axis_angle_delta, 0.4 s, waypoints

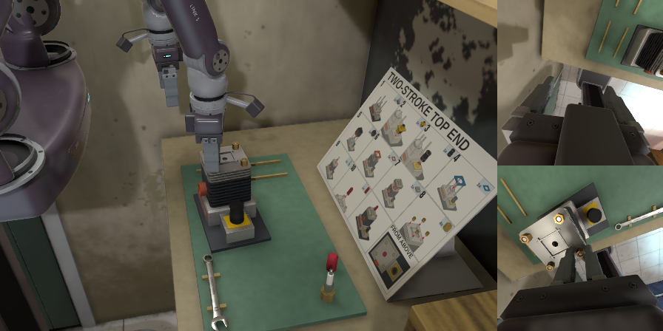R 369 19 175, 0 -1 -100, -21 -98 1, 21. L 301 267 220, 0 0 -100, 9 -100 0, 94. Base. Camera 291 -697 677, 17 80 -58, 98 -21 0

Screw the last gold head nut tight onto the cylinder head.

right position: 0.0 0.0 0.0; rotation: 0.05 -0.03 1.00 6.0; gripper: 0.7
left position: 0.0 0.0 0.0; rotation: 1.00 0.09 -0.04 0.1
base: 0.0 0.0 0.0
